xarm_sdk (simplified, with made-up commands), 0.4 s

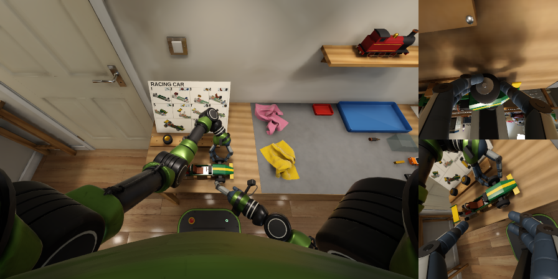R 241 -69 991, 55 34 -76, -23 -81 -53, 69, tips 0 -44 145, 12 43 146, -12 42 146. L 426 -62 841, -59 2 -81, -19 -98 11, 36, tips 0 28 145, 12 -16 144, -12 -36 148. Base. Head 0 62. Camera 95 -2 1684, 47 0 -88, 0 -100 0
right.set_servo_cartesian([241.4, -68.6, 990.7, -145.0, -21.6, -30.3])
right.set_gripper_position(465)
right.move_thumb(0.0, -43.6, 145.3)
right.move_index(11.5, 42.8, 146.5)
right.move_middle(-11.5, 42.1, 146.2)
left.set_servo_cartesian([426.2, -61.7, 840.5, 172.3, 35.5, -15.4])
left.set_gripper_position(245)
left.move_thumb(0.0, 27.6, 144.7)
left.move_index(11.5, -16.2, 143.8)
left.move_middle(-11.5, -35.7, 147.5)
base.move(0.0, 0.0, 0.0)
head.move(0.0, 62.1)

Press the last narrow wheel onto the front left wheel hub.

right.set_servo_cartesian([242.2, -68.6, 990.5, -145.0, -21.6, -30.3])
right.set_gripper_position(469)
right.move_thumb(0.0, -43.9, 145.3)
right.move_index(11.5, 43.2, 146.5)
right.move_middle(-11.5, 42.5, 146.3)
left.set_servo_cartesian([450.1, -56.6, 851.8, 173.4, 31.4, -14.8])
left.set_gripper_position(399)
left.move_thumb(0.0, 41.1, 144.6)
left.move_index(11.5, -37.5, 145.5)
left.move_middle(-11.5, -47.3, 146.5)
base.move(-0.2, 0.0, 0.0)
